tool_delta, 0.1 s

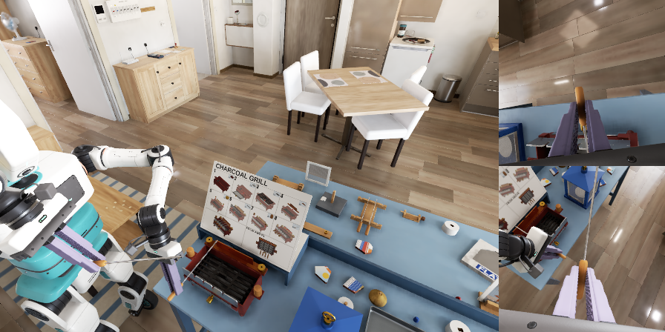R -367 524 332, 45 89 -5, -11 0 -99, 13. L -258 807 415, 18 90 -39, -80 37 48, 13. Base. Camera 984, -2 61 79, 100 3 0

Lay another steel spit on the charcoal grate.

R500499500500500500487 L498504507500500500487 B500500500
